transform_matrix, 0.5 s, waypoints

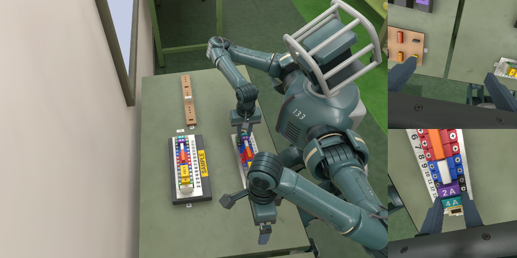R 270 -56 82, 0 1 -100, 100 1 0, 28. L 338 401 279, 0 -1 -100, -1 -100 1, 110. Base. Camera 481 772 1028, -1 -68 -73, -99 9 -7
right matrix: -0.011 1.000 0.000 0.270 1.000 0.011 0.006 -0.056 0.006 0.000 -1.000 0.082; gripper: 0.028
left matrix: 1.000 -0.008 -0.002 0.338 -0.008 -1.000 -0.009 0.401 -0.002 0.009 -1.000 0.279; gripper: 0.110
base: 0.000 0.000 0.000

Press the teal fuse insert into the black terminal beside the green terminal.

right matrix: -0.001 1.000 0.005 0.269 1.000 0.001 -0.004 -0.057 -0.004 0.005 -1.000 0.063; gripper: 0.017
left matrix: 1.000 0.001 0.000 0.338 0.001 -1.000 -0.001 0.401 0.000 0.001 -1.000 0.279
